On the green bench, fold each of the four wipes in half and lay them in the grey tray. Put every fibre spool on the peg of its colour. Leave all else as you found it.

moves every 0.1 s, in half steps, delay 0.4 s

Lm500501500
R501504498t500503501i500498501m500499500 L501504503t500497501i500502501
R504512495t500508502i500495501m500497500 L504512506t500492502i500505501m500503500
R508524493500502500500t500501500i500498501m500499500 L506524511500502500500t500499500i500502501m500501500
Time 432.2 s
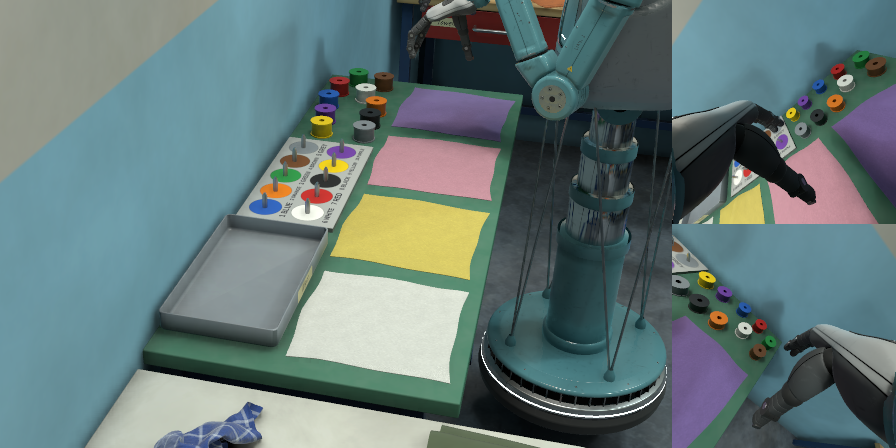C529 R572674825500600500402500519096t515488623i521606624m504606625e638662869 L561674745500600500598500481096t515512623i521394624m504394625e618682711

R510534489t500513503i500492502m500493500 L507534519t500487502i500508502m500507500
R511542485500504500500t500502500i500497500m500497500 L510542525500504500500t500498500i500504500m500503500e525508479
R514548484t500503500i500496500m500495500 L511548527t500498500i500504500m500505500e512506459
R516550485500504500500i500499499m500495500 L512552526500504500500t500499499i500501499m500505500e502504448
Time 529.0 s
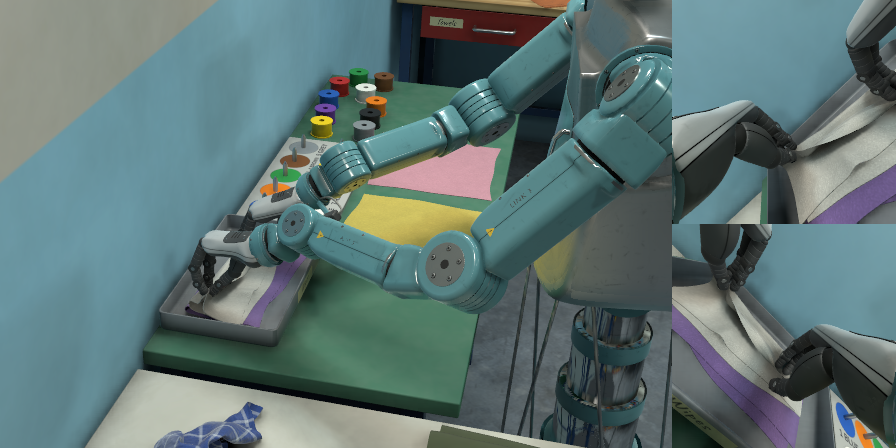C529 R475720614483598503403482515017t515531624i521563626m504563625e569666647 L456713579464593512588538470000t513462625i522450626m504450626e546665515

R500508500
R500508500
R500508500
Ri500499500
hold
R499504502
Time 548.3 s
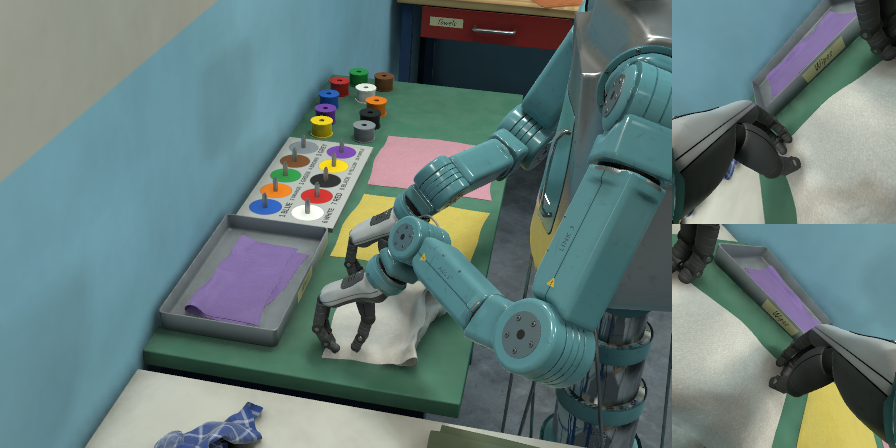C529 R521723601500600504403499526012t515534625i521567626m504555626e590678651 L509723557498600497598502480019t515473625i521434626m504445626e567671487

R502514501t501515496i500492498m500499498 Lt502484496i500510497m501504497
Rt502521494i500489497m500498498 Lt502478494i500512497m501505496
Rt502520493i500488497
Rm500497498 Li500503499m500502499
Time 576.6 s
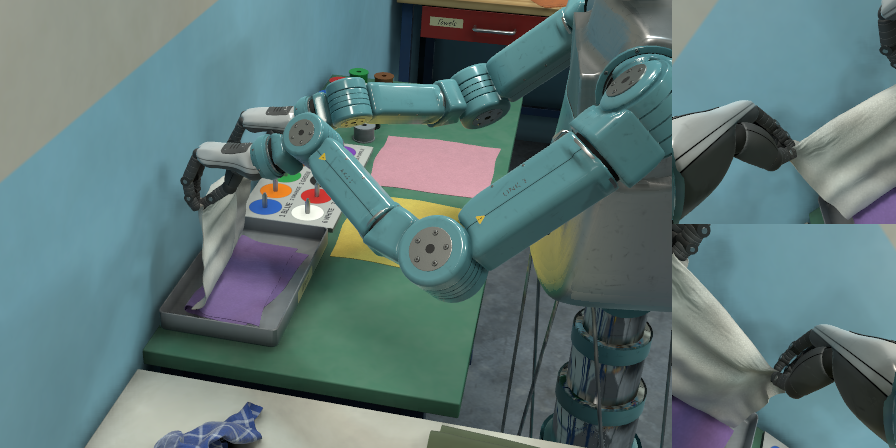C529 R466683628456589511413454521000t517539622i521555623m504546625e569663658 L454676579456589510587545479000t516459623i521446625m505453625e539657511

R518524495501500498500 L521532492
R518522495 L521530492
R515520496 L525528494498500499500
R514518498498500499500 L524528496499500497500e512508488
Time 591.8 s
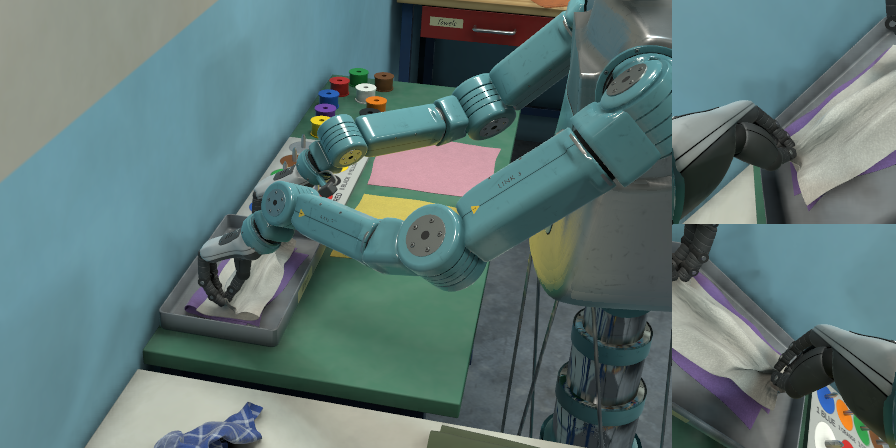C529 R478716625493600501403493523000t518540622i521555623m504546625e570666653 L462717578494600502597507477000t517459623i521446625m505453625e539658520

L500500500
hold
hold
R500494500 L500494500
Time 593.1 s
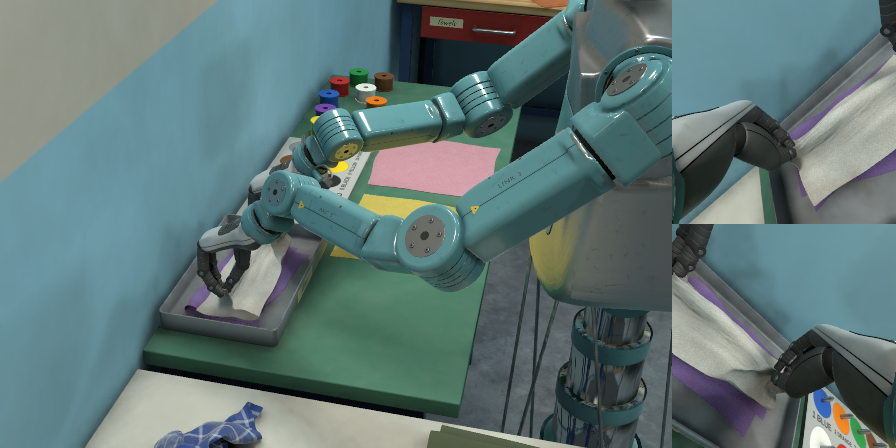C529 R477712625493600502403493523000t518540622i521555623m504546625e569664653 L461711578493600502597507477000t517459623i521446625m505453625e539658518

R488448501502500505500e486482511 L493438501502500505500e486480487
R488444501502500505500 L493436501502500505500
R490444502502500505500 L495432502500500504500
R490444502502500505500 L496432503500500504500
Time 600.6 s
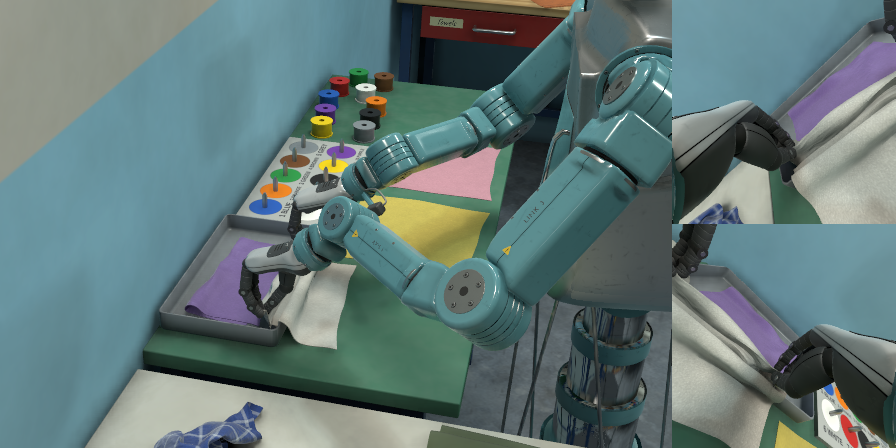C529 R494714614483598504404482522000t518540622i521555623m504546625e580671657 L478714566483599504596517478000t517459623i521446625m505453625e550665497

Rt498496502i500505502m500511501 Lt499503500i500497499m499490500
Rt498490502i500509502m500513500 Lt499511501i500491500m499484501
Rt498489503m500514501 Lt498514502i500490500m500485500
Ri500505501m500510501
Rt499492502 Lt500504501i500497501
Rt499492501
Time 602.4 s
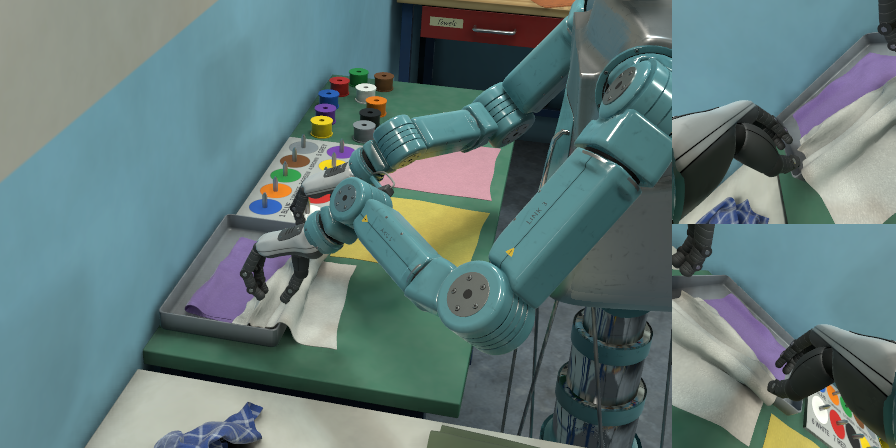C529 R499706613486599503404485523021t515528625i521564626m504564626e580671658 L484706564485599503596515477021t515471625i521436625m504435625e550663494

R529512494 L538514489e517502477
R529516496e514506507 L538520489
R527518495 L534522489
R521516497 L526516492
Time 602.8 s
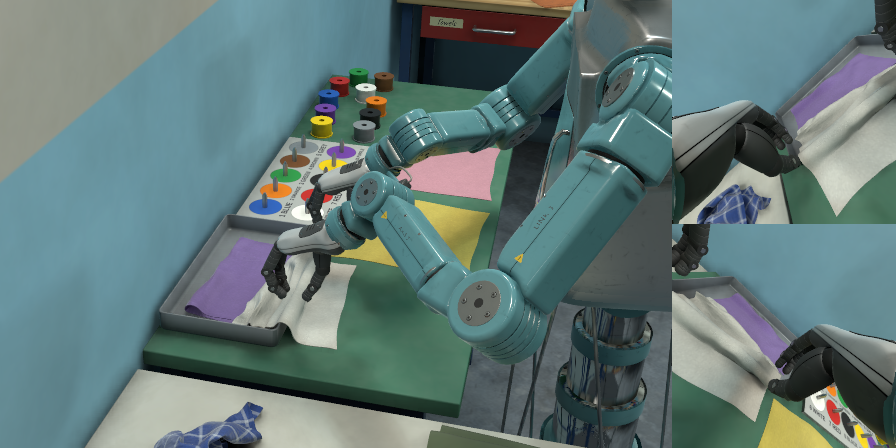C529 R506704611488599503403487523020t515529624i521564626m504564626e583673659 L492704562487599503596513477021t515471625i521436625m504435625e553664489

R514510498 L518510495
R507504499 L508506497
L503504499
hold
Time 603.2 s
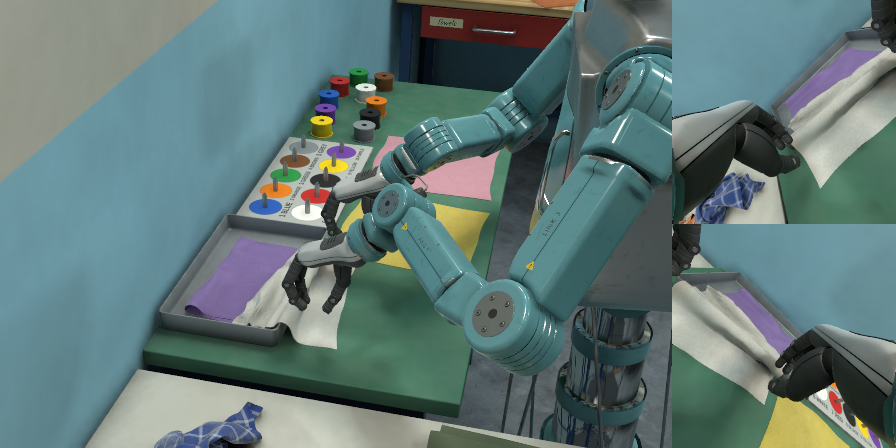C529 R512708610488599503403487523020t515529624i521564626m504564626e586674660 L500708560488599503597512477021t515471625i521436625m504435625e557665485

hold
R495506502501500503500t500501500i500499500m500499500 L501504503501500503500t500498500i500501500m500502501
R491512505502500505500t500503499i500497499m500498499 L501510507502500505500t500494499i500503499m500501500
R488518507502500510500t500501500i500497500m500497500 L500518509502500510500t500497500i500502500m500501500
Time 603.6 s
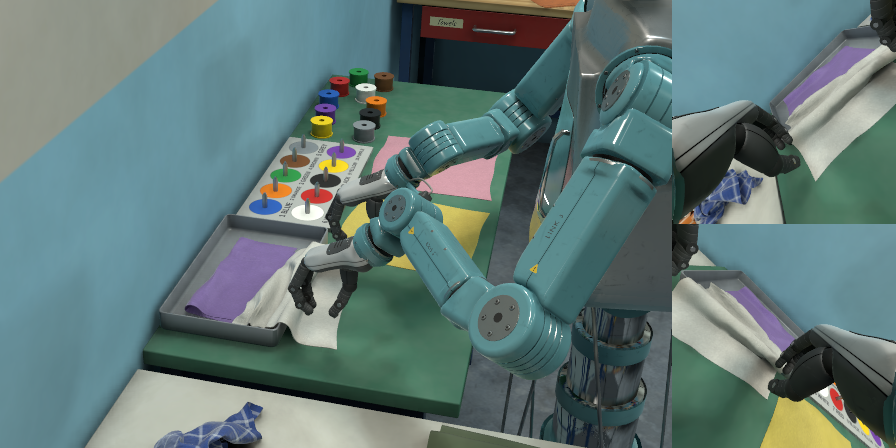C529 R513709610488599503403487523020t515529624i521564626m504564626e588675660 L501709559488599503597512477021t515471625i521436625m504435625e559665484

R485522508501500512500t500501500i500499500m500499500 L501522512503500512500t500497499i500501500m500501499
R483524508501500512500t501506499i500496499m500498499 L503524512503500512500t501492498i500504499m500503499
R486526507502500510500t500503500i500497500m500497500 L501526512504500511500t500498500i500503500m500504500
R491530505501500507500t500499500i500499500m500499500 L501528507t500498500i500501500m500500501
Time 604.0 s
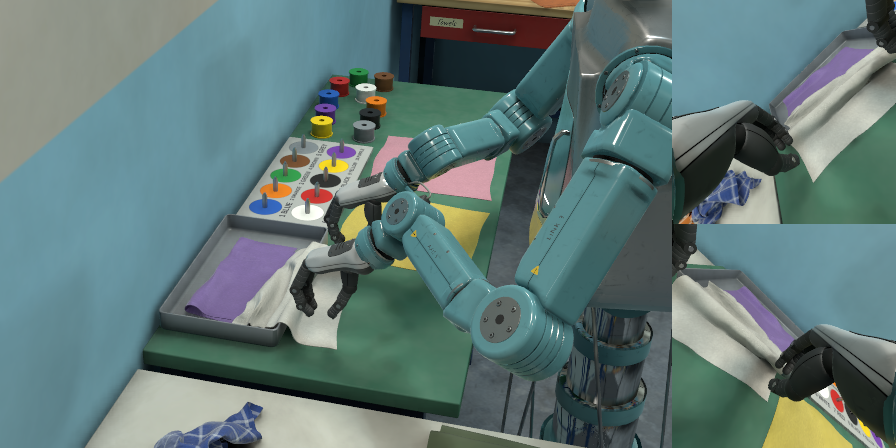C529 R512710610485599504404485523017t515531624i521562625m504563625e588675660 L501710560485599503596515477016t515468624i521438625m504436625e560666485

R495532502t500504499i500497499m500498499 L503532504501500503500t499503501i500499501m500500501
R498528499t500499500i501500500m500499500 L501528503t500498500i500501500m500501500
R500522500t500505499i500497499m500498499 L500522500t501490497i500507498m500504498
R500512500502500501500t501510497i500494498m500496499 L500512500t500499500i500501500m500501500
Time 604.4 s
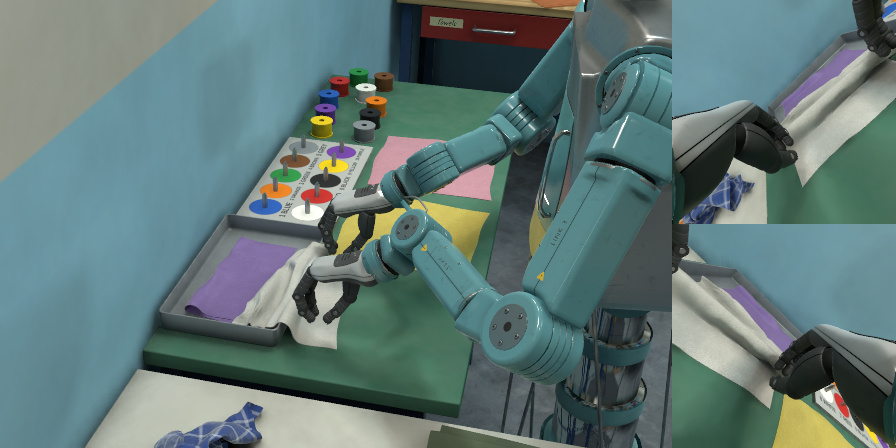C529 R508716612478597505405477522011t516534624i521559625m504560625e590676661 L501716563477597506595523478009t516463624i521441625m504439625e564669486

R500504500t501514496i499491497m500495498 Lt499504501m500501501
Rt499496502i500503502m500501501 Lm500500501
Rt499495502i500503501m500502501
Rt499493503i500505502m500503502
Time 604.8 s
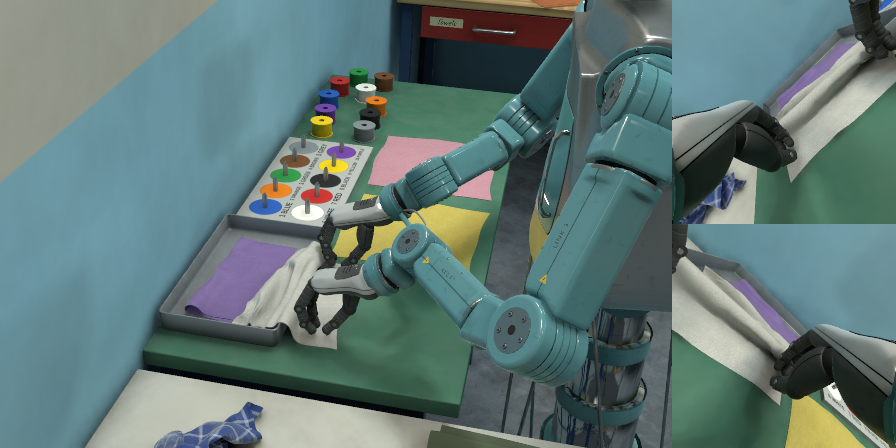C529 R508721612477597505405476522006t516536623i521557624m504558624e591677660 L501721563477597506595524478001t516459623i521444624m504441624e565671488

R500502500t500496501 L498504499
R500506500 L498508499
R500510500 L500510500
R500510500 L500508500
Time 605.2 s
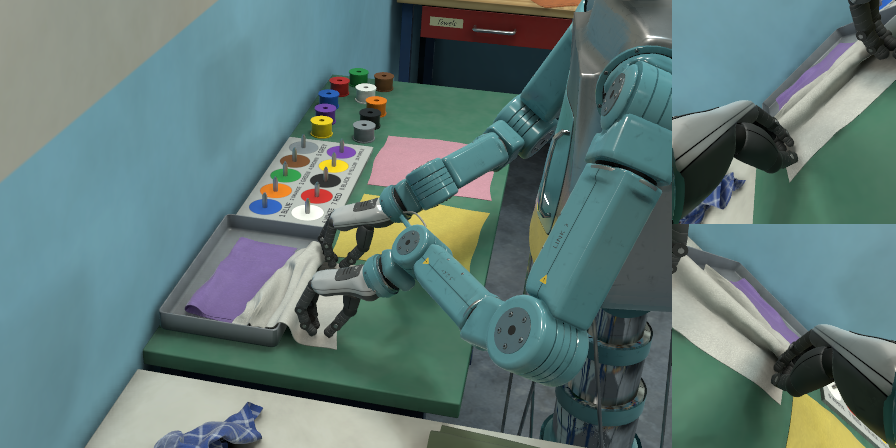C529 R508721612477597506406476522004t515538623i521557625m504558625e591677659 L501721563477597506595524478008t515465624i521441625m504441625e566671488

R499508502 L500508500
hold
R499506502 L498506499t501502500
hold
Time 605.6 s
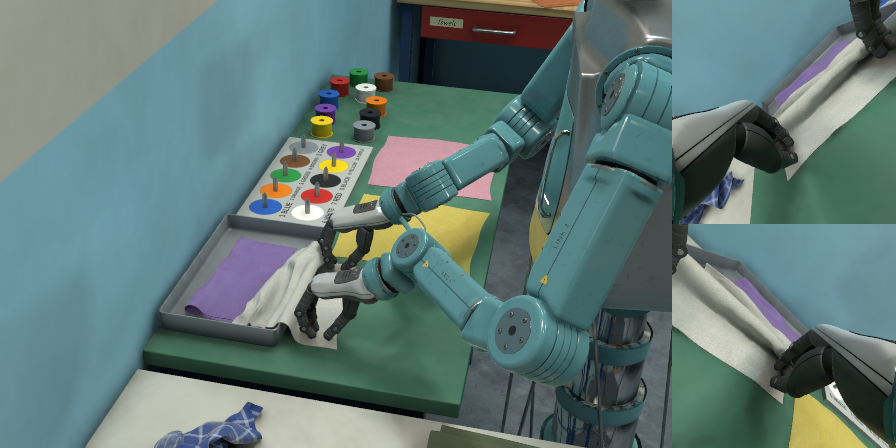C529 R508722612476597506406476522009t515535624i521559626m504559626e591677659 L501722563476597506594524478008t515465624i521441625m504441625e566671488

Lt501502501
Rt501498501 Lt501502501
hold
R500506500 L500504500
R504506500t502498501 L505504498t501503501
R512506499 L510504498
R518506495499500497500t502497501 L515504496
R523504493 L519506493499500497500
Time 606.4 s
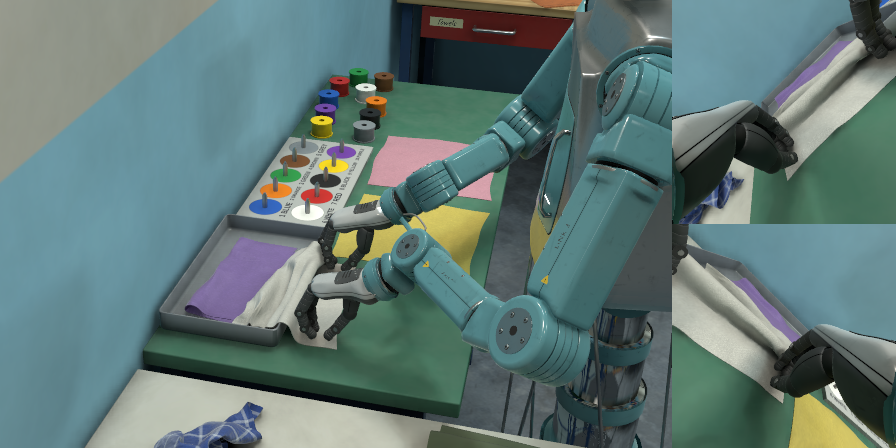C529 R508722612476597506406476522008t514535624i521559626m504559626e592677659 L501722563477597506594524478008t515465624i521441625m504441625e566671488

R528506491499500497500t501493502 L524506491t501505501
R531508490499500497500 L527508490500500496500t500507502
R534508489500500496500t500492502 L529508489
R536510490t500490502 L532510489498500495500t499509502
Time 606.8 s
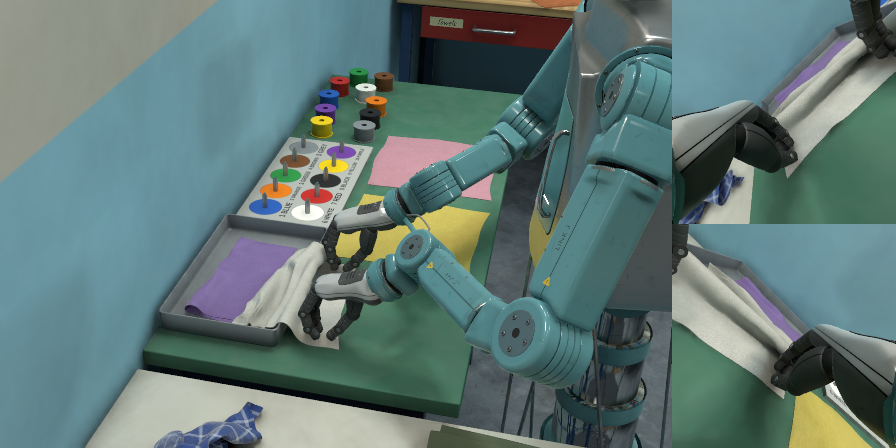C529 R510723612477597505405476522005t516538624i521559626m504559626e593677659 L503723563476597506594524478007t515463624i521441625m504441625e567672488

R536510488500500496500t499488502 L532510489t499510502
R536512488 L532510489498500495500t498512503
R536510488500500496500t498485503 L533510487t498514503
R538512489501500494500t498484504 L535512488498500495500t498515503
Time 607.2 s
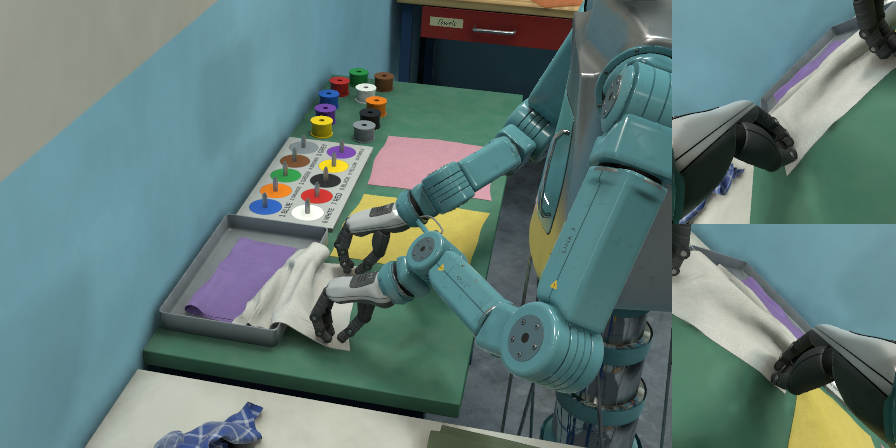C529 R516723610478598505405478523004t516540623i521559626m504559626e596678659 L508723561478597506595523478004t517461623i521441625m504441625e570672485

R540512490501498494500t498483504 L535512488t497516503
R540512490t498481504 L535512488498500495500t497517503
R541512488500500496500t499480504 L535512488t497518504
R541514488499500493500t499479504 L535512488498502495500t497519504
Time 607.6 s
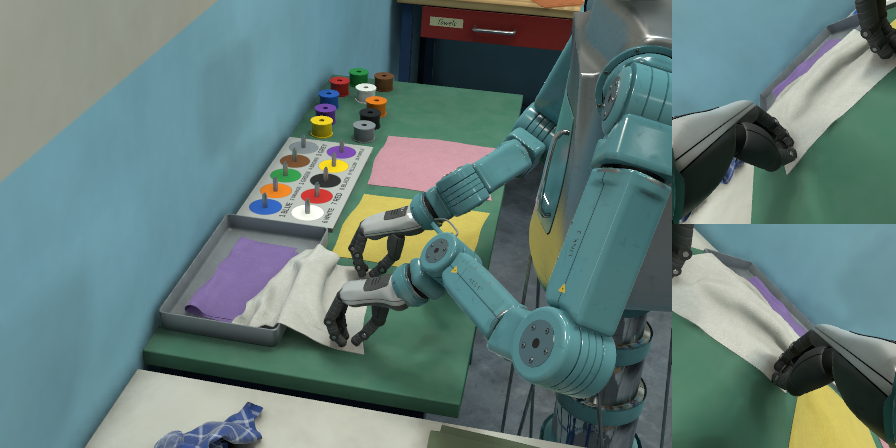C529 R522723607480598504405480523003t516541622i521559626m504559626e600680659 L514723559480598505595521478004t517460623i521441625m504441625e572671483

R541514488t499478504 L535512486496502494500t497520504
R543512489501500494500t499476504 L537514487496500494500t497521504
R543512489501500494500t499475504 L537514487t497521503
R544514487t499475504 L537514487498500495500t498522503
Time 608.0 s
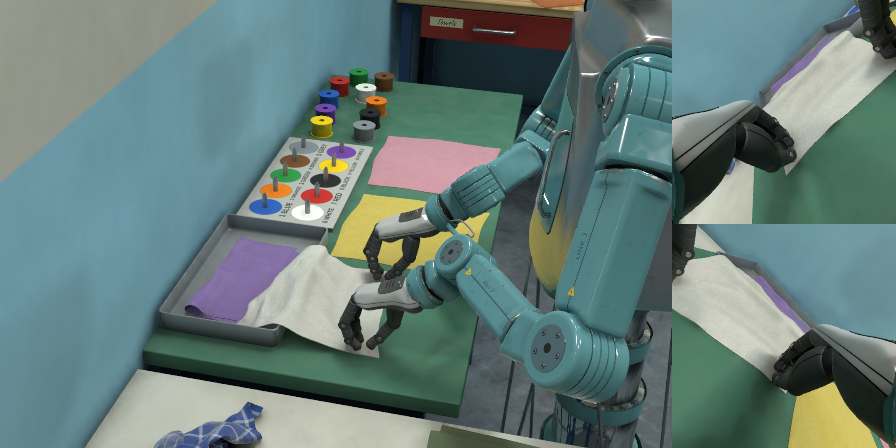C529 R529723605482598504405481523003t515541623i521559626m504559626e603681659 L519723557482598505596519478004t516460623i521441625m504441625e576671480

R543514489501500494500t499475504 L538512485t498522503
R543514489499500493500 L537512487496500494500t498522503
R543514489t499475504 L537512487t498521503
R540514490501498494500t500476503 L534512489498500495500t498521503
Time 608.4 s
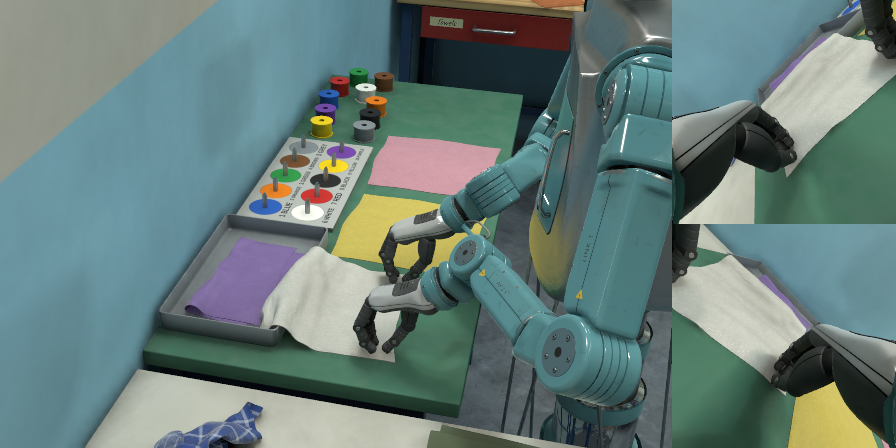C529 R535723603484599503404483523006t515538623i521559626m504559626e607682658 L525723555483599504596517477006t515462623i521441625m504441625e578670478

R537514491t500475503 L529512489498500495500
R530512492t500476502 L525512490
R526512492500500496500t500476502 L522510491
R520512494 L517510492
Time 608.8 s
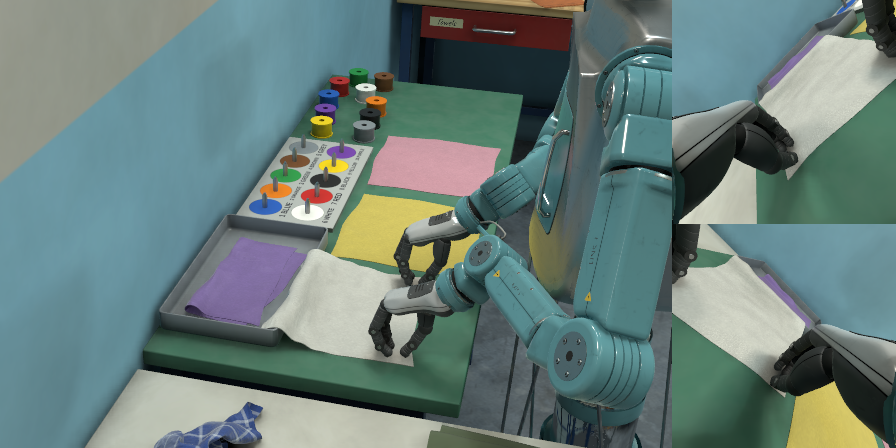C529 R542722601485599502404485524008t515536625i521559626m504559626e611682657 L531723553486599503596515477009t515466624i521441625m504441625e581670475

L511510494499500497500t499517502
Lt499516502
Rt500482502 Lt499515502
Rt501483501 Lt499514502
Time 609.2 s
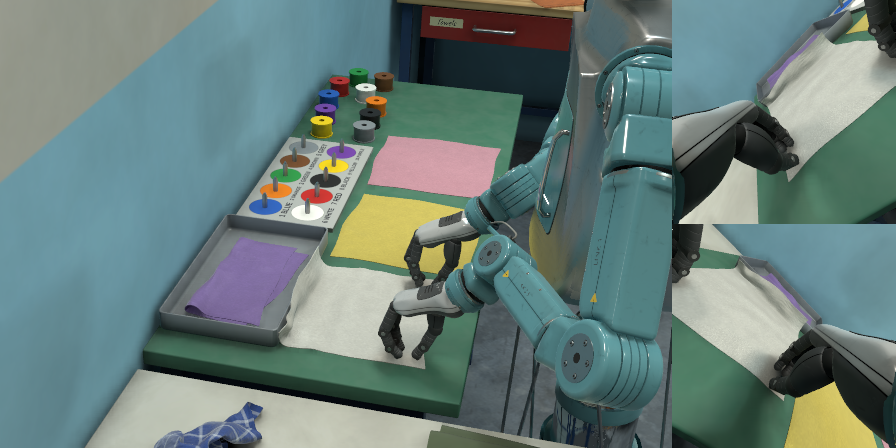C529 R546722600487599502404487523012t515532625i521559626m504559626e613683657 L534722552487599503596514477012t515468625i521441625m504441625e583669474

Rt501484501 L508512497t499513502
Lt499512502
R509512500t501485502 Lt499511501
Rt501484502i500502500m500502500 Lt499513501i500498500m500498500
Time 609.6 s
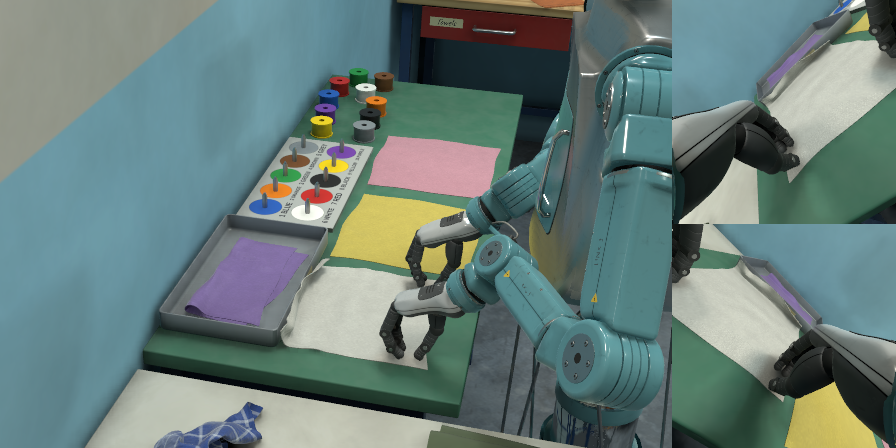C529 R546722600487599502404487523013t514531625i521559626m504559626e614683657 L535722552487599503596513477013t515469625i521441625m504441625e583669474

R507508499 L506508496
R507502499t501483502i500503500m500504500 L505502498i500498500m500498500
R503496499t500481502i500504500m500505500 L501496498t499516501i500496500m500496500
R497490501501498498500t500486501i500502500m500503500 L497490501499500497500t500512500i500498500m500498500
R488488503502498496500t500487499i500506500m500506500 L488488503t500512499i500493500m500493500
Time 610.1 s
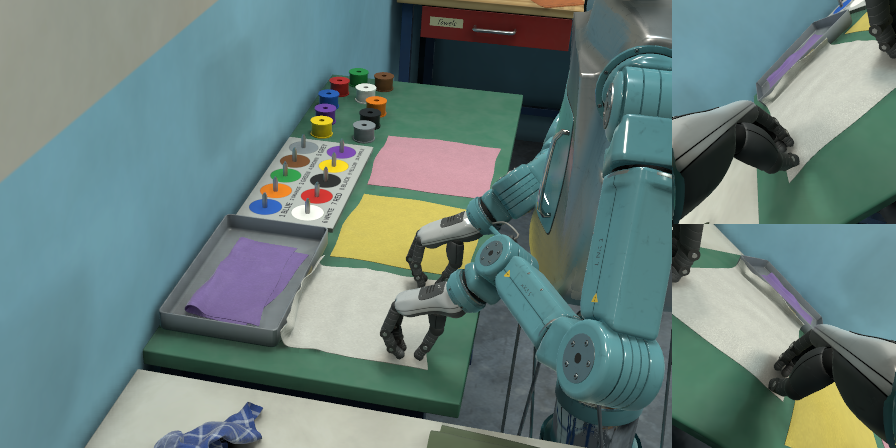C529 R546722600487599502404487523014t515531624i521560626m504559626e614683657 L535722552487599503596513477013t515468625i521441625m504441625e583669474

R478490505t500505499i500502500m500501500 L480488506499500497500t501495499i500498500m500498500
R471494504500500496500t500508499i500506500m500506500 L473492505497498496500t501495499i500493500m500493500
R469498505501498494500t500510499 L472496507497498496500t501493499i500496500m500496500
R466498506501498494500t500501499i500508500m500508500 L470498508497498496500t500501499i500492500m500492500
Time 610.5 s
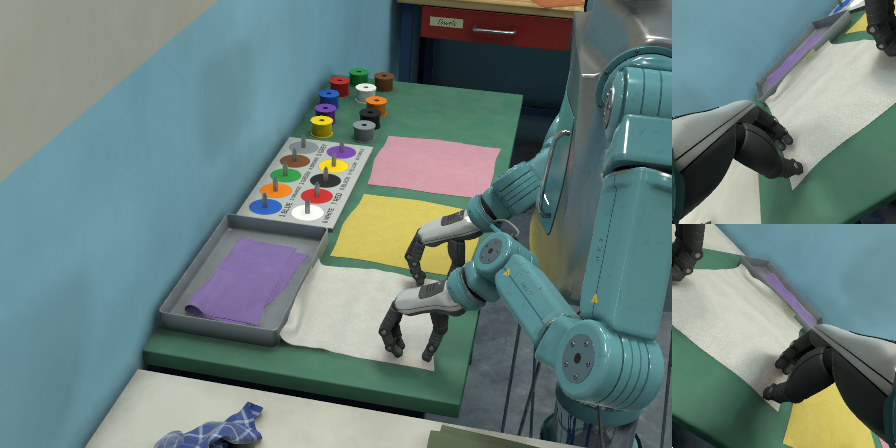C529 R547721600488599502403488523034t515515626i521564626m504564626e614683657 L535721552489599503597512477030t514482626i521437625m504437625e583669474

R467500504501498494500t500503500i500502500m500502500 L470498508498498495500t500499500i500498500m500498500
R467498504t499496500i500505500m500505500e468494498 L470500508496498494500t500505500i500494500m500494500
R467500504502498496500t500499500i500501500m500501500 L470500508t500502500i500498500m500498500
R466500506501498494500t500494500i500506500m500506500 L470498508497498496500t500507500i500493500m500493500
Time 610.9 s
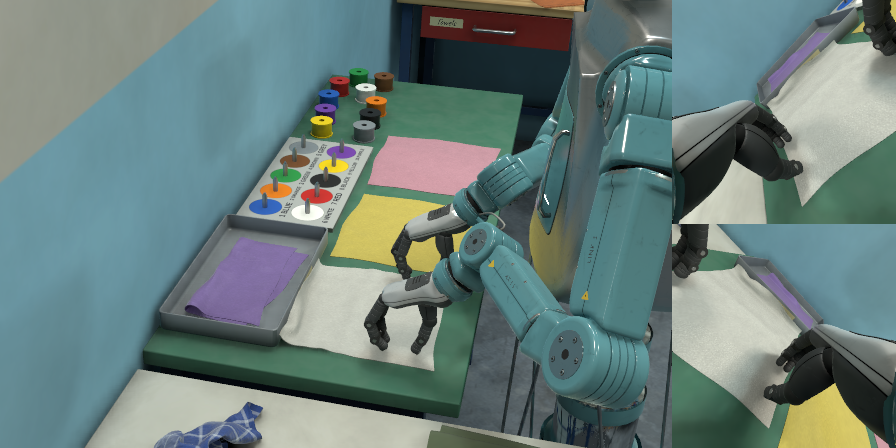C529 R541720601492600503403491522035t516520625i521569626m504570626e609682656 L530720553491600501597509478033t515479625i521431625m504430625e579669476

R466498506501498494500t500500499i500500499m500500499 L471498506498498495500t500501500i500499500m500499500
R466498506500498496500t500495500i500505500m500505500 L470500508498498495500t500506500i500494500m500494500
R468500507500500496500t500499500i500501500m500501500 L472500509497500496500t500501500i500499500m500499500e473498516
R471504504500500496500t500493500i500507500m500506500 L472504507497500496500t500507500i500494500m500494500
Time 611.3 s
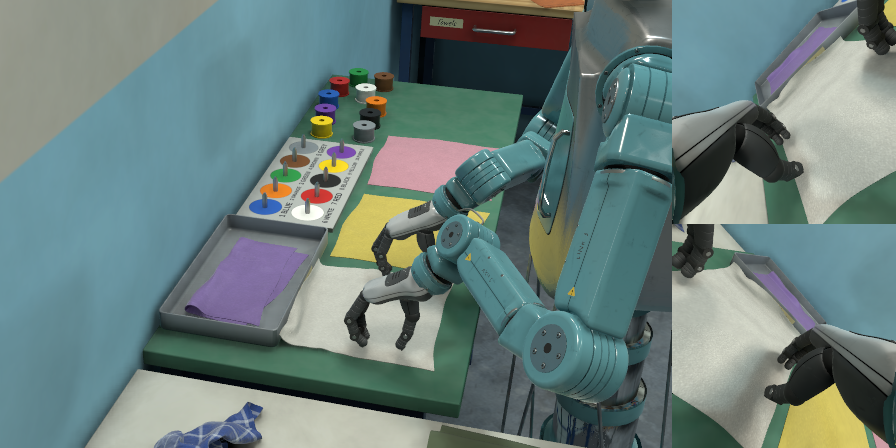C529 R534719602495600504402495520041t515519625i521575626m504575626e603681655 L524719554494600499598505479042t515482625i521425625m504425625e575670480

R474510503502498496500t500499500i500501500m500501500 L476508504497498496500t500501500i500499500m500499500
R480514504t500494500i500506500m500506500 L482514505t500506500i500494500m500494500
R485516504t500494500i500505500m500505500 L488518503m500496500
R492516503t500495500 L493516501
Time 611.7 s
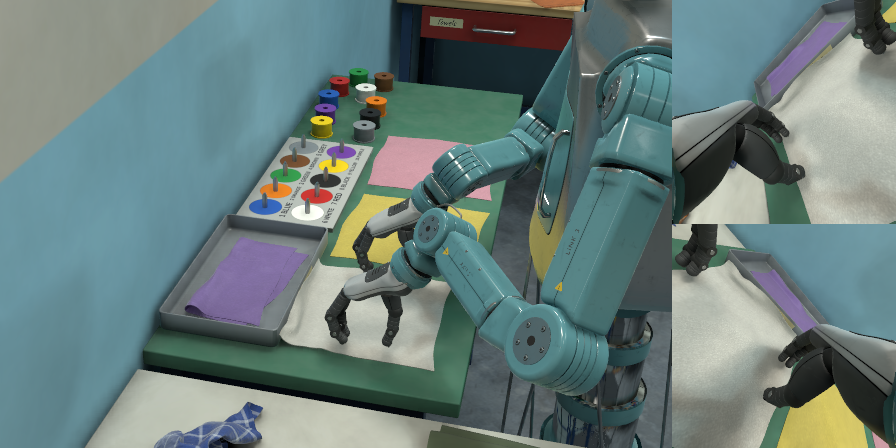C529 R527719603500600504402499520048t515515625i521578626m504579625e597680654 L517719556498600497598502480051t515486625i521420625m504420626e569671484

R496514500 L496512500
L497508501
hold
Ri501502500
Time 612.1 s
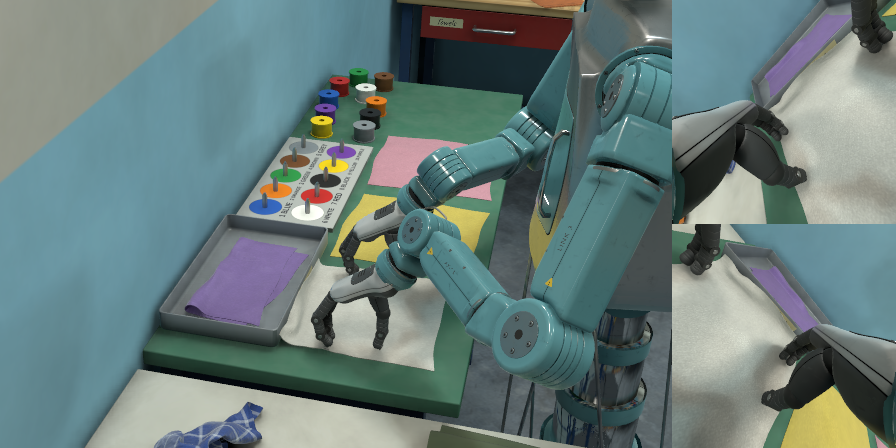C529 R523722604501600505402500519059t515510625i521584626m504584625e594680653 L513722557500600496598500481062t515491625i521415625m504415626e567671486

hold
R500506500 Lm500499500
R500510500 L500508500t501500500
R500514500 L500512500
Ri501503500m501501500 L500514500m500498500
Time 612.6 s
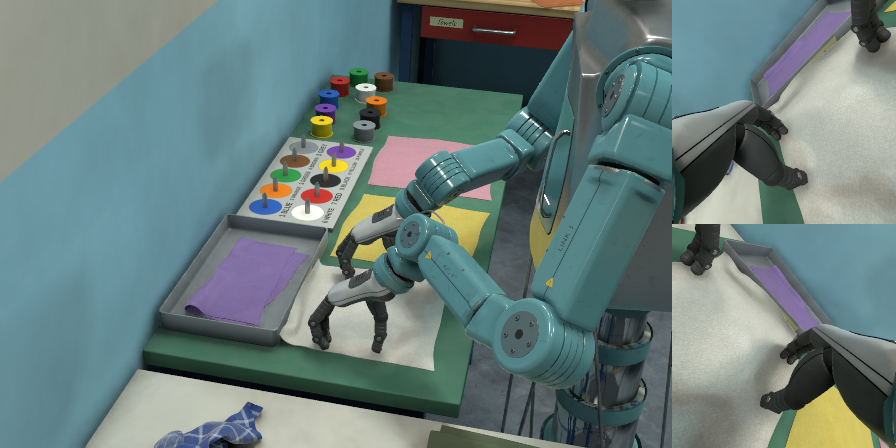C529 R522723604501600505402500519063t515508625i521585625m504586625e594680653 L513723557499600496598500481063t515493625i521414625m504414625e567671487

Li501498500
Rm501502500 Lt502499500
R502512501i501504500 L501512498i501497500m501498500
R502510501t501500500 L501510498t502498500
Ri501504500
R500508500i501504500m500501500 Lt502498500i501497500
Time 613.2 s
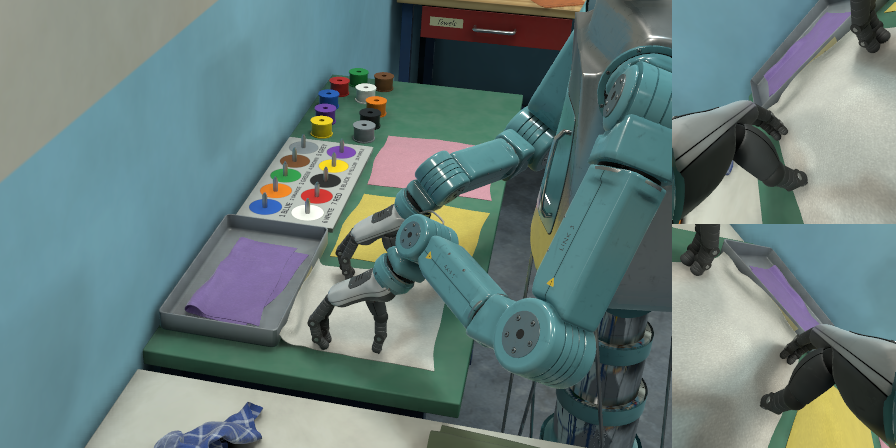C529 R522723604501600505402500519063t515507624i521585625m505586625e594680653 L512723557499600496598501481064t514494624i521415625m504414625e567671487

L500508500m500499500
Rt501499499i501504500 Lt503498500i501496500
Rm499501500
Rt502499500
Rt501500500 Li501496501m499500501
R500508500t500500501 L500508500
R502506501 L503506499
R504502500m500501501 L504504500
R504496500m501500500 L504498500t500500501i502496500m500501500
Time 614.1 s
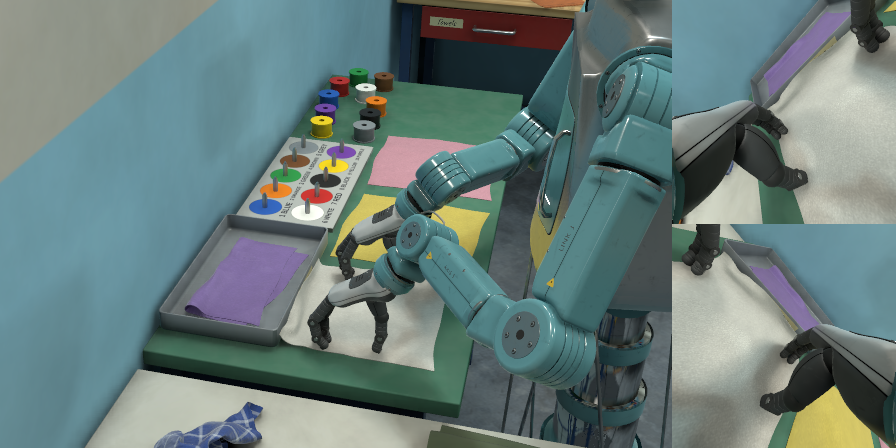C529 R522723604500600505402499519064t515507624i521586625m504587625e595680653 L513723557499600496598501481064t515493624i521414625m505413625e567671487

R504490500i499500500 L505490498t499501500
R507480499t500503500i499498500m500499500 L505480498t498501500i501499499m500501499
R508474497t500510500i499493501m500497500 L507474499i499502500
R510474498t500500499i500499500m500499500 L510474498i499503500
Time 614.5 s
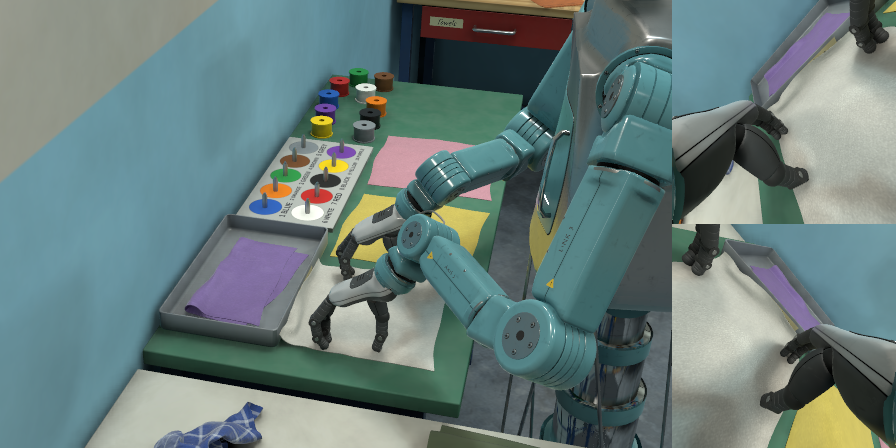C529 R522723604501600505402500519066t515508625i522589625m504588626e595680653 L513723557499600496598501481064t517492624i521413626m504412626e568672487

R509478500t500497500i500499500 L508478497
R506486501m500501500 L505486498
hold
Rt500499500
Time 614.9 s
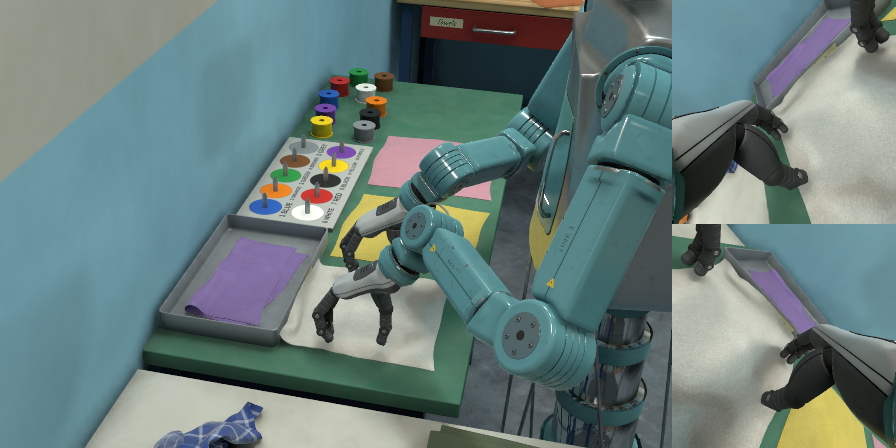C529 R524719604501600505402500519058t515512625i521586626m504586625e595680653 L515719557499600496598500481065t515492624i522412626m504414625e567671486

hold
hold
R499506502500502500500 L496506505500502500500
R497512507500504500500 L493512510500504500500
R496516509499506502500 L492516512502504501500
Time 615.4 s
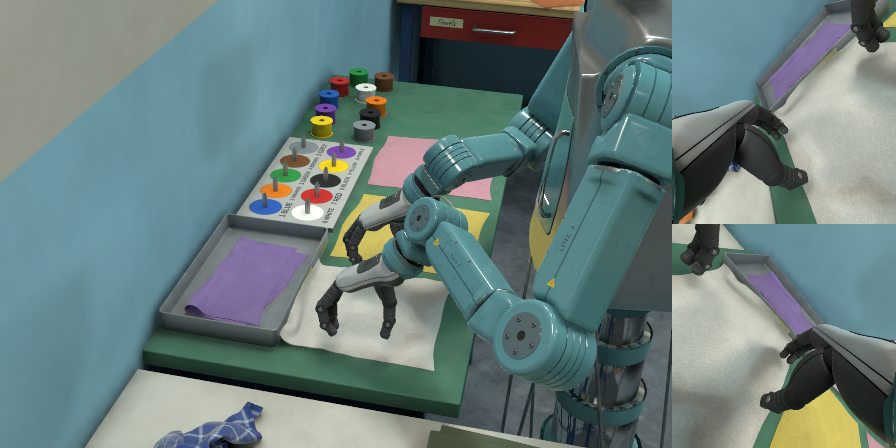C529 R525716604501600505402500519064t515508625i521586626m504586625e595680653 L516716556499600496598500481064t515492624i522413626m504413625e567671485

R497516507 L494516513502504501500
R500518504 L497518507
R501520503500502500500 L498520504
R500514500
R500506500 L501506498
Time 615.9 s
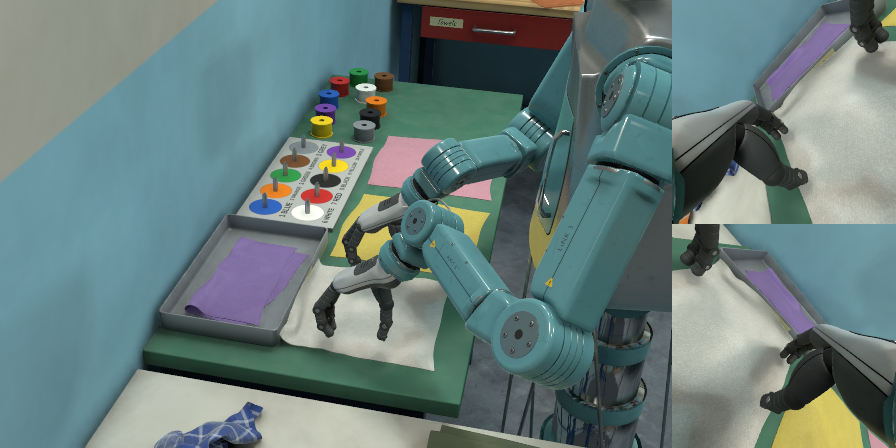C529 R524718605501600505402500521064t515507625i521586626m504586625e596680653 L514718558499600496598500479064t515492624i522413626m504413625e567671486

hold
hold
hold
R500506500 L500506500
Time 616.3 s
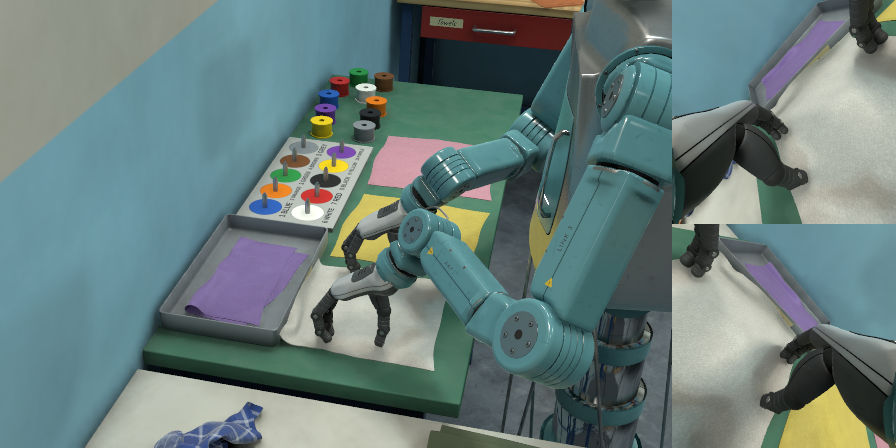C529 R524722605501600504403500523064t515507625i521586626m504586625e597680653 L514722559499600496597500478064t515492624i522413626m504413625e567672487

R500514500 L500514500
R500516500 L500516500
R500516500 L500516500
hold
R502514501i500501500 L501514498
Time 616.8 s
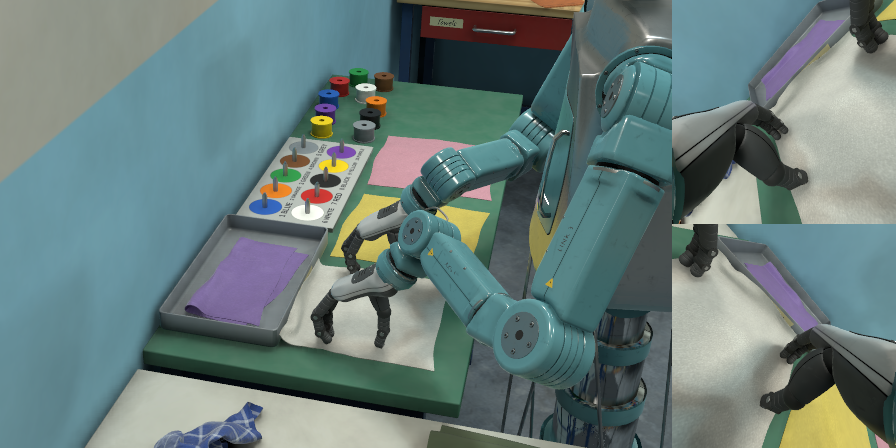C529 R524722606501600504403500523064t515507625i521586626m504586625e597681653 L514722559499600496597500478064t515492624i522413626m504413625e568672487

R502512501 L501512498i500499499
R502510501i501501500 L503510499t501499500
Rm500501500 Lm500500501
R502508501t502501500 L501508498
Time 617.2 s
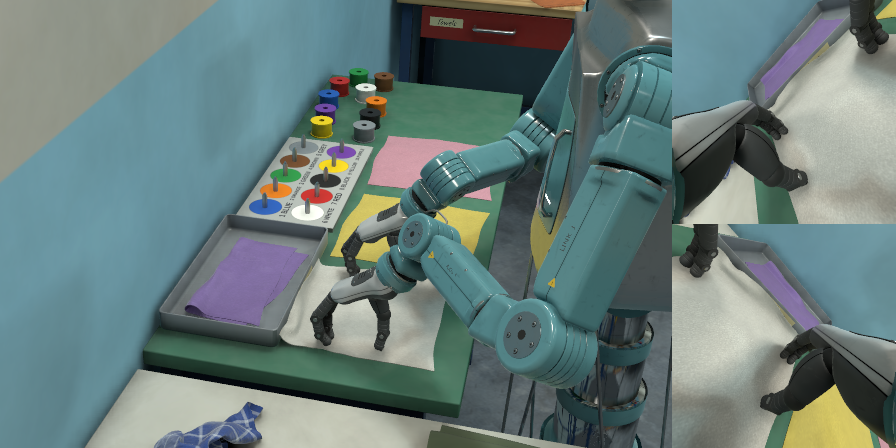C529 R524723605500600504403499523064t514507624i521586626m504586625e597680653 L514723559498600497597501478064t514493624i521414626m504414625e568672488

hold
Ri501501500 Li500500501
Rm500501501 Lt501499501m501500501
Lt501498501
Rt501503500i500498499m500498500 Lt501496500i500502500m500502500
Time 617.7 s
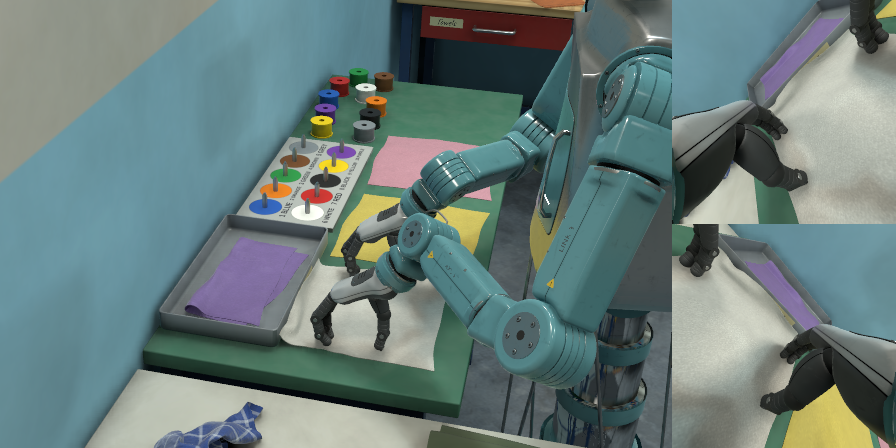C529 R524723606501600504403500523064t515507624i521586625m504586625e597681653 L514723559498600496597501478065t515493624i521413625m504414625e568672488

Rt501505500i500498500m500499500 L502510501500500500500m500501500
R500510500t501512500i499494500m500496500 Lt500490500i500506500m500504500
Rt501519499i499490500m500494499 Lt501482499i500510499m500506499
Rt502520498i499489499m500493499 Lt501481498i500510499m500507499
Rt502519498i500490499m500493499 Lt502480498i500509499m500507499
Rt502518498i500490499m500494500 L496510498t502481498i500509500m500507500
Rt502516498i500490499m500494500 Lt502484498i500510499m500507499
Rt502514498i500490499m500494500 Lt501488498i500510499m500507500
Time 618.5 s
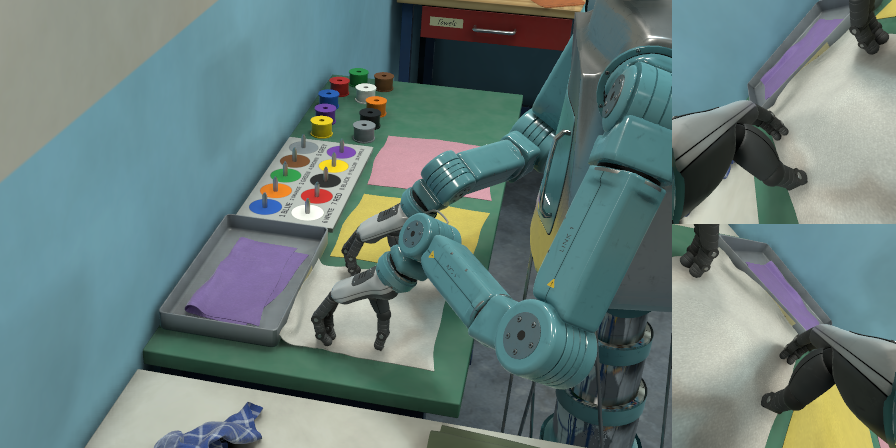C529 R524723605500600504403500522058t514510624i521582625m504584625e597681653 L514723559498600496597501478060t514492624i521418625m504416625e568672488

Rt501512498i500491499m500494500 Lt500491498i500511498m500507499
Rt501509498i500492499m500495500 Li500511499m500506500
Rt500502500m500496500 Lt500499500i500509499
Rt500498501i500496500 Lt500504502i500506500
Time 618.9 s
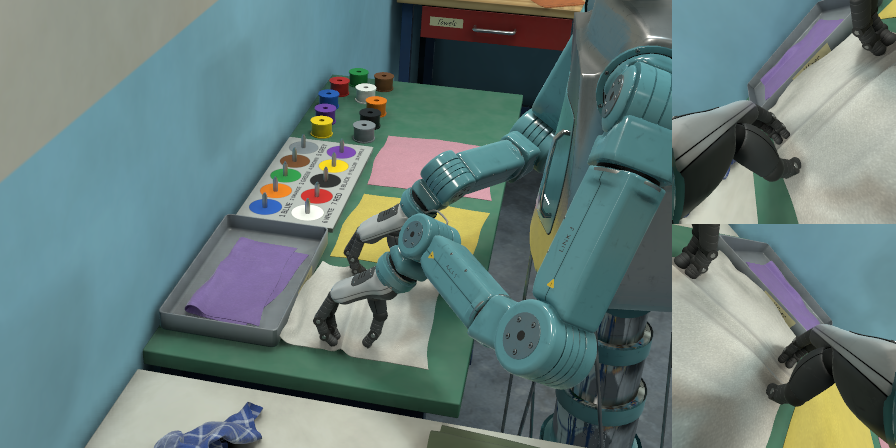C529 R524723605501600504403500522035t515524623i521573625m504575624e597681653 L513723559498600497597501478032t516472623i521425625m504425624e568672488

Rt499495501i500497500 Lt499515503i500497500m500495501
Rt499495501 Li500496501
Rt500495501i500498500
Rt500496501 Lt500509502
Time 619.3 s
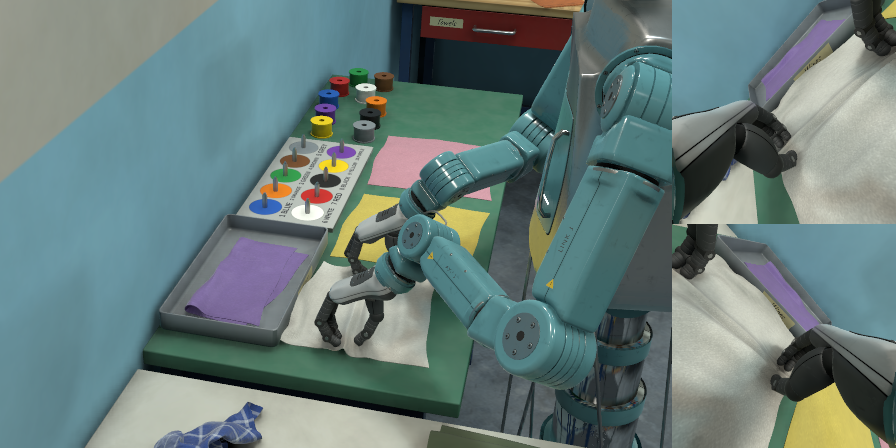C529 R524723605500600504403499523018t516536621i521569624m504569624e597681653 L513723559497600497597502478018t516464621i521430625m504432624e568672488

R500500500500500500500m500501501 L500500500500500500500t500507501i500497500
Rt500497501 Lt500507501
Lt500507501
Li500501500
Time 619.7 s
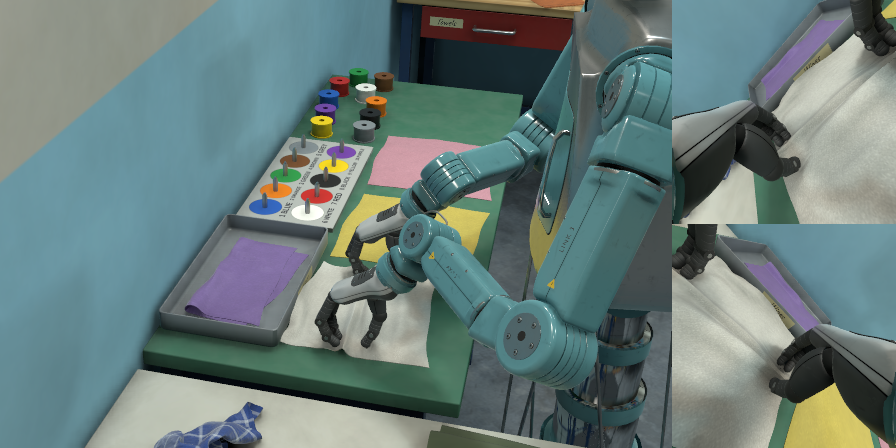C529 R524723605499600504403498523023t515531623i521570625m504568624e597681653 L513723559497600497597502478031t515475623i521428625m504428625e568672487

hold
Li500502500
hold
R500502500t500500501i500499500m500499500 L500504500t499503500
R500504500t500504499i500497499m500498499 L500506500
